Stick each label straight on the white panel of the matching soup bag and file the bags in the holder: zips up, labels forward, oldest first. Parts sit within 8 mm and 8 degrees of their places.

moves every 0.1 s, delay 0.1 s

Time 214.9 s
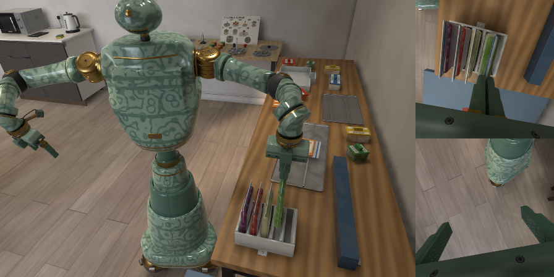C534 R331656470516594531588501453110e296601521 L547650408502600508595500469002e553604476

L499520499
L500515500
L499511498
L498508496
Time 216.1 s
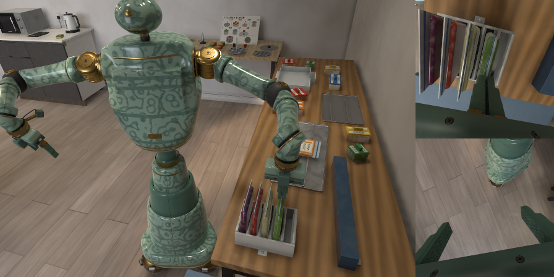C534 R332656471516594531588501453110e296601521 L547668409500600501595500469002e555612481

L501510503
L501505501
L500501501
hold
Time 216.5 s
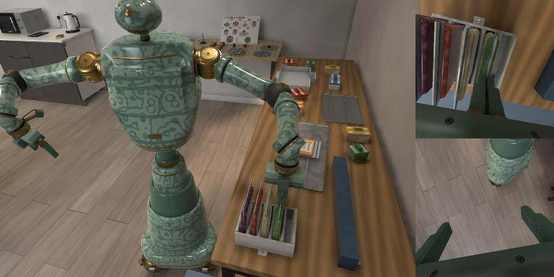C534 R331656471516594531588501453110e296601521 L547672410499600500595501469002e556613482

hold
hold
L500499500500500500500
hold
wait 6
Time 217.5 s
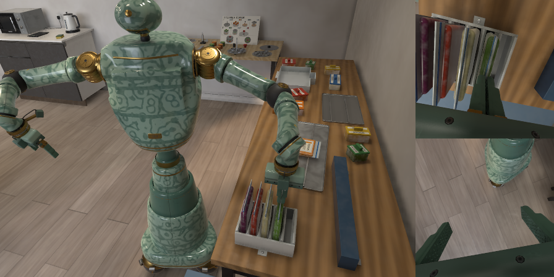C534 R331656471516594531588501453110e296601521 L547672410499600500595501469002e556613482

L500499501500500500518
hold
hold
L500500500
L500499500
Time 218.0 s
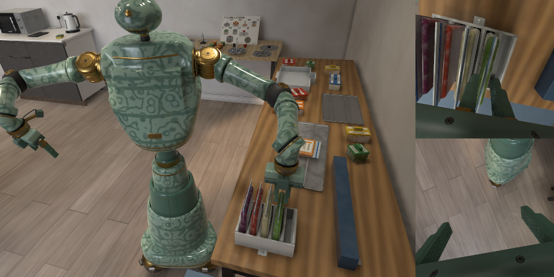C534 R331656471516594531588501453110e296601521 L547672410499600500595501470020e556613482

L500494500
L500487501500500499500
L500478501
L500472501
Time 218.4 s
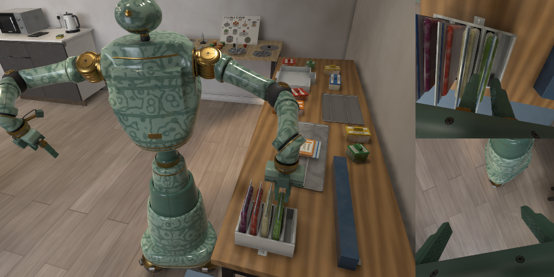C534 R331656471516594531588501453110e296601521 L547668410500600500595500469020e556611482

L500475501
L501484500
L500492500
hold
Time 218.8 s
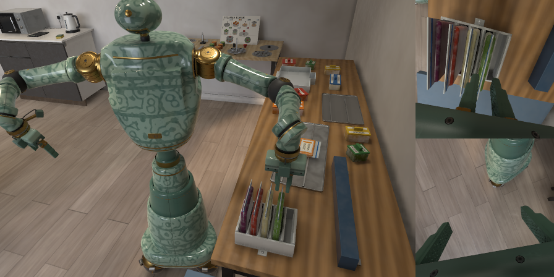C534 R331656471516594531588501453110e296601521 L547659410500600500595500470020e557608482

hold
hold
B499501500
B498504501
B495508503
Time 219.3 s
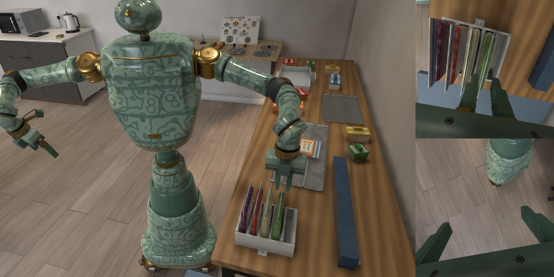C534 R332656471516594531588501453110e297601521 L547659410500600500595500470020e558608482

B492511505
L502500501 B490515506
B488518507
B485522508
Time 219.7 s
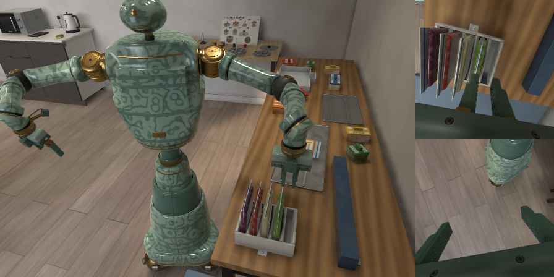C534 R338656473515594531589501454110e303601523 L555659416500600500596500471020e565608488

B483525510
B481528511
B479530512
B478533512
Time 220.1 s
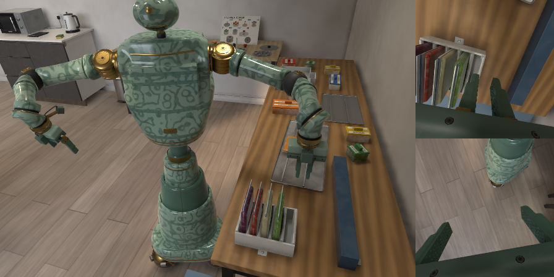C534 R352656477514594532590501457110e316601526 L571659427500600500597500474020e579608501

B477535513
B475536514
B474538515
B473540516
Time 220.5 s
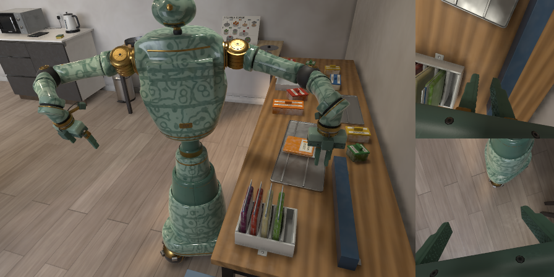C534 R371656483513594532592501461110e333601531 L591659442500600500598500478020e597608517

B473540516
B472540516
B472541515
B473541515
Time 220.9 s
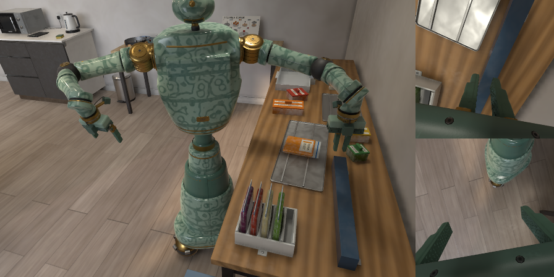C534 R392656492511594533594501465110e352601538 L614659462500600500599500483020e616608537

B473540516
B473539516
B474537514
B475536514
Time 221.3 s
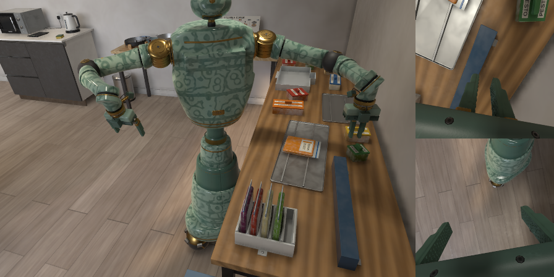C534 R415656503509594533596501470110e370601545 L638659484500600500599500488020e634608556

B477535514
B478533513
B480530511
B482526510
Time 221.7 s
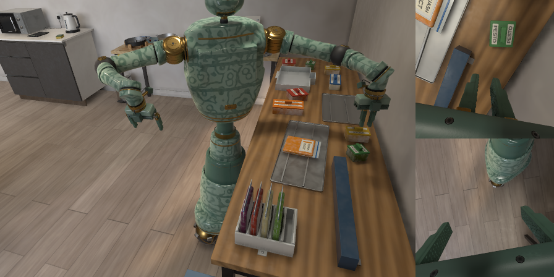C534 R430656510508594534596501474110e385601552 L653659500500600500600500492020e648608573

B484524509
B486521508
B488517507
B491513505
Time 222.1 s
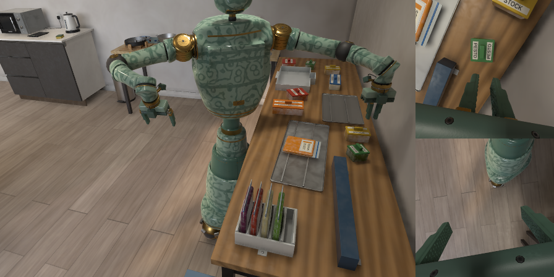C534 R440656517507594534597501476110e394601557 L664659512500600500600500494020e657608585

B493510504
B496507502
hold
hold
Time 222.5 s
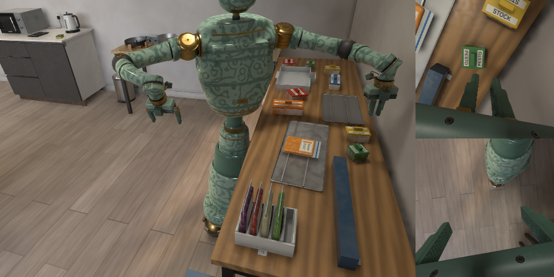C534 R445656519507594534597501477110e397601558 L669659517500600500600500495020e659608588

hold
hold
hold
hold
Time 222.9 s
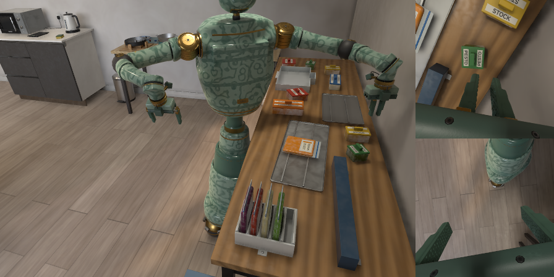C534 R444656519507594534597501477110e397601558 L668659516500600500600500495020e659608588

hold
hold
hold
hold
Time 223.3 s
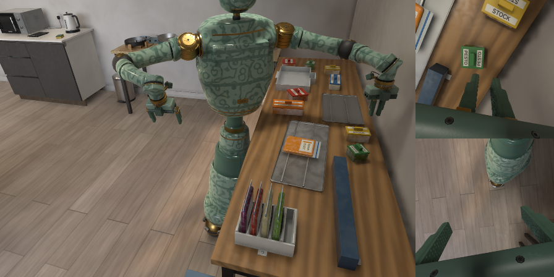C534 R444656519507594534597501477110e397601558 L668659516500600500600500495020e659608588

L493504501501502504496
L484510502502504508500
L473518503504506514500
L463525505506509519500
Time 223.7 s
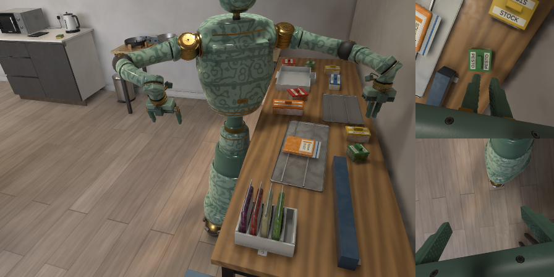C534 R444656519507594534597501477110e397601558 L661663517488599503599512490016e658610587

L457528505507510522500
L455528506507510524500
L454529506507511525500
L455529506507511524500
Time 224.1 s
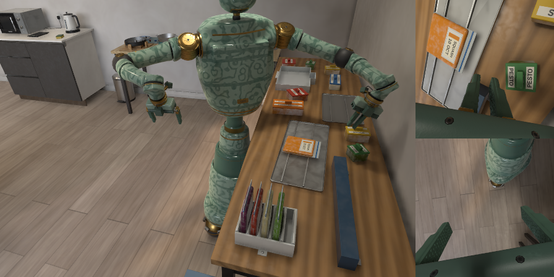C534 R444656519507594534597501477110e397601558 L642676518455588516585548477016e653619580

L459528506506510521500
L466529506505508517500
L477531505503505510500
L486530504502502505500
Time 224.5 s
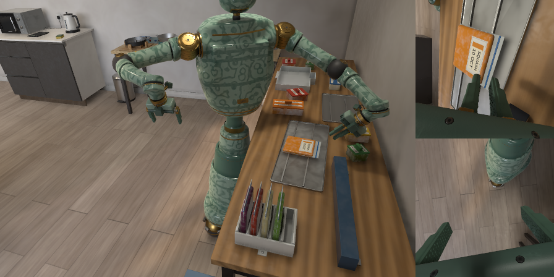C534 R444656519507594534597501477110e397601558 L627689519436572527566569472016e642628571

L492523503
L496515502
L499507501
hold
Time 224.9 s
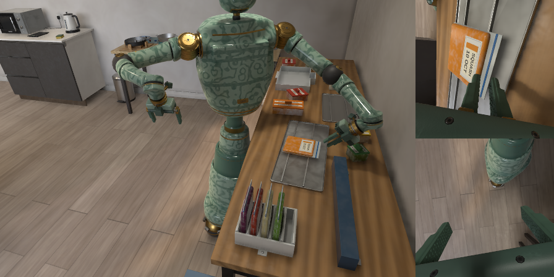C534 R444656519507594534597501477110e397601558 L624697520435571528565571472016e638632569

hold
L498504502
L496509503
L493515505
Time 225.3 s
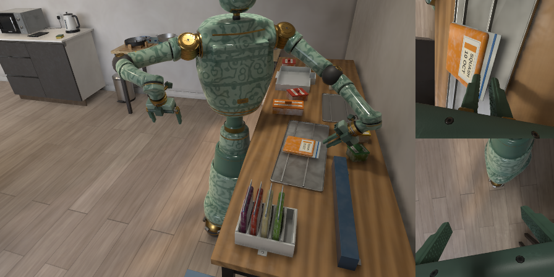C534 R444656519507594534597501477110e397601558 L623699521435571528565571472016e638633569

L490518506
L489516506
L491512505499500500500
L493508504
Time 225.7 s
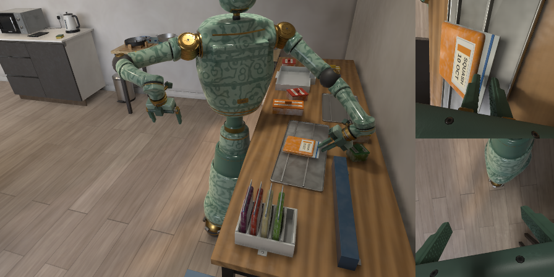C534 R444656519507594534597501477110e397601558 L619706523435571528565571472016e636636571

L496505503
hold
hold
L499499500500500500484
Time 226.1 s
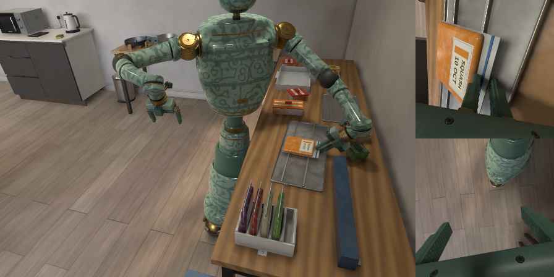C534 R444656519507594534597501477110e397601558 L618707523435571527565570472016e636637572

hold
hold
hold
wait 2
L501494500
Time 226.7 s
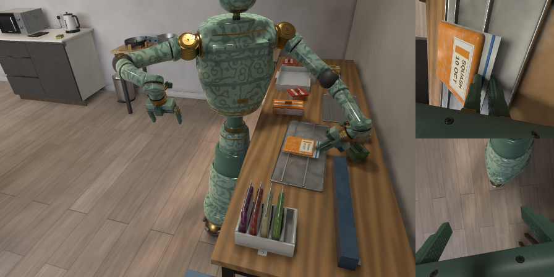C534 R444656519507594534597501477110e397601558 L618707523435571527565571472012e636637572

L500486500
L498475502
L493466504
L486460508
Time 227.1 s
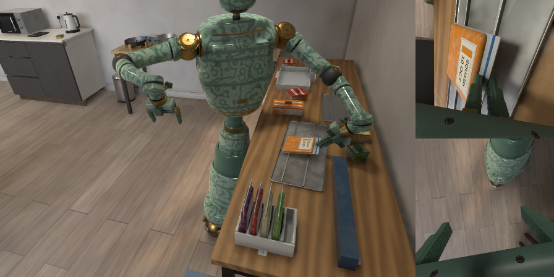C534 R444656519507594534597501477110e397601558 L616697524435571528565571473008e643634576

L479459511498501498500
L476464513497500495500
L475469513496500493500
L477476512494500489500
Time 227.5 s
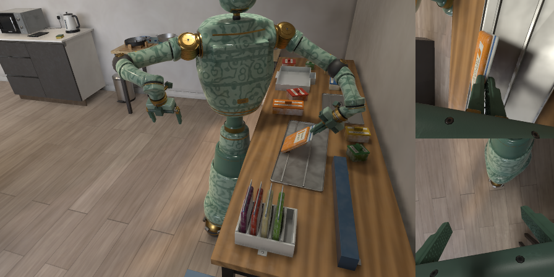C534 R444656519507594534597501477110e397601558 L606681529440576526570565470003e651628585

L480482510492500486500
L482481509492500485500
L484476508492500485500
L486468507492500485500
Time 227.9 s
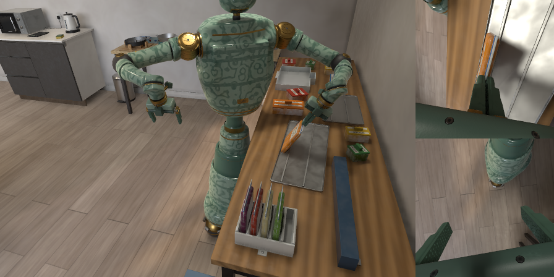C534 R444656519507594534597501477110e397601558 L598673532461591516583542465002e654622586

L488465506492501485500
L489467505492500485500
L489468505493500486500
L490463505494500487500
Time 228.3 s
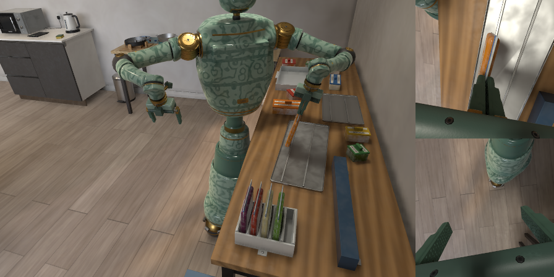C534 R444656519507594534597501477110e397601558 L592657534488599505591513461002e654613579

L491459505494500488500
L492464504495500492500
L494473503497500495500
L498485501
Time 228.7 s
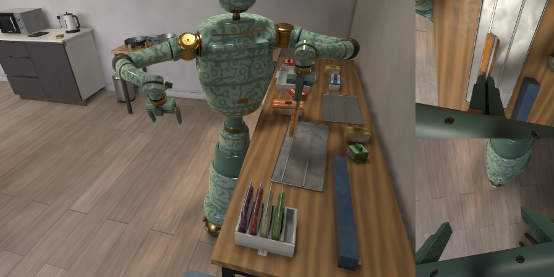C534 R444656519507594534597501477110e397601558 L589643536501600500592499461002e652600571

hold
L500498500
hold
hold
hold
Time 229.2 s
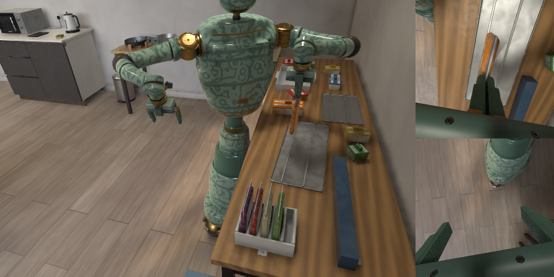C534 R444656519507594534597501477110e397601558 L589643535500600500592500461002e652600570

B501500500
B503498500
B506496500
B508495500
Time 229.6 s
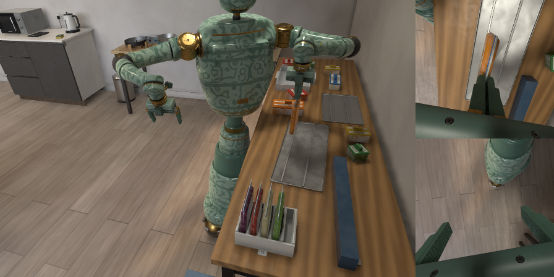C534 R444656518507594534597501477110e396601557 L589643534500600500592500461002e651600569

B511493500
B515491500
B518489500
B520488500
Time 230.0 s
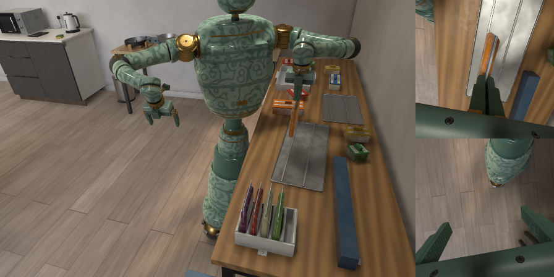C534 R442656511507594534597501477110e394601550 L587643527500600500592500461002e649600562

B522487500
B524486500
B525484499
B527483499
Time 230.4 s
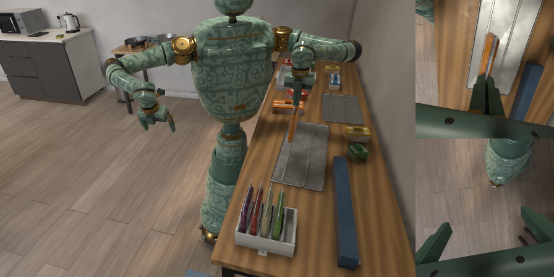C534 R438656499507594534597501477110e390601539 L583643516500600500592500461002e645600551

B528483500
B530482500
B531481500
B531481500
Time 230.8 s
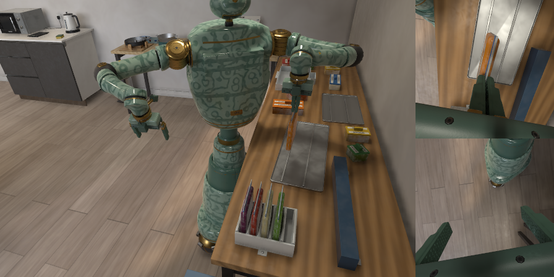C534 R432656483507594534597501477110e385601524 L577643499500600500592500461002e640600536

B531481500
B531481500
B530482500
B530482500
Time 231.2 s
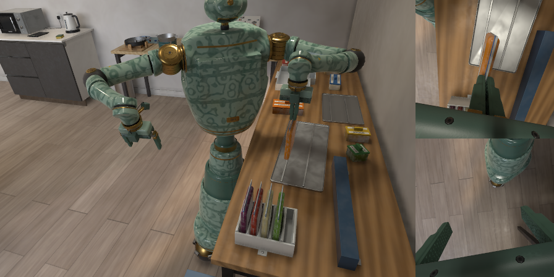C534 R427656470507594534597501477110e380601509 L572643486500600500592500461002e634600521

B529483499
B527483499
B526484500
B524485500
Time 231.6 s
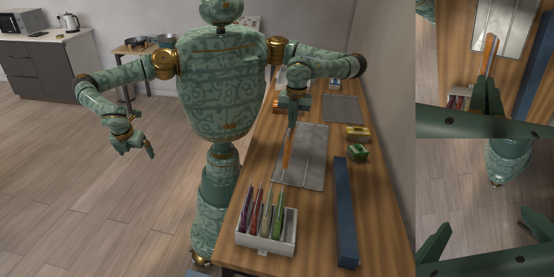C534 R422656456507594534597501477110e375601496 L567643472500600500592500460002e630600507

B522486500
B520488500
B518489500
B515491500
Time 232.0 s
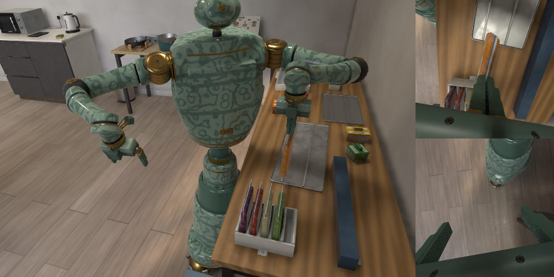C534 R419656446507594534597501477110e371601486 L564643462500600500592500460002e626600497

B512493500
B509494500
B507496500
hold
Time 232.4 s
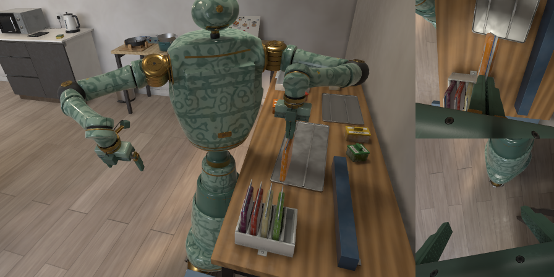C534 R417656441507594534597501477110e370601481 L562643457500600500592500460002e624600493

hold
hold
hold
hold
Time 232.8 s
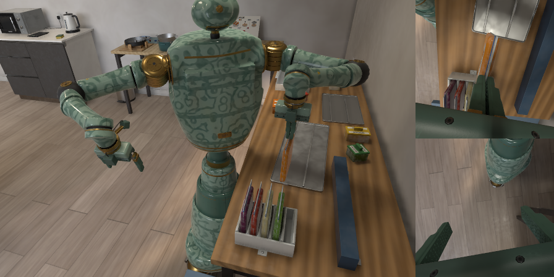C534 R417656442507594534597501477110e370601481 L562643458500600500592500460002e624600492

hold
hold
hold
L504498495500499500500
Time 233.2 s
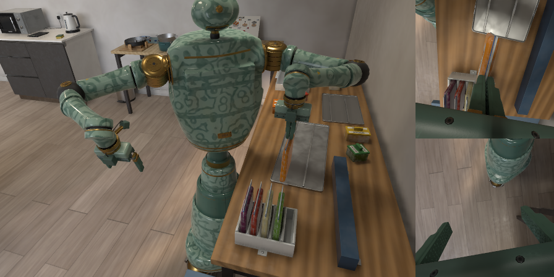C534 R417656441507594534597501477110e370601481 L562643457500600500592500460002e624600492

L508498486500497500500
L511498475500495500500
L511498465499494500500
L503497458499495500500
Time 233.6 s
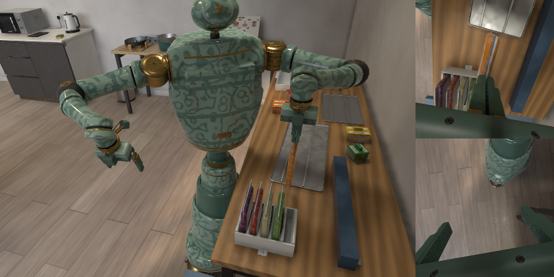C534 R417656441507594534597501477110e370601481 L567643447500600500594500466002e623600491

L493498454500497500500
L485498453e470506471
L482498455e468505472
L481499458
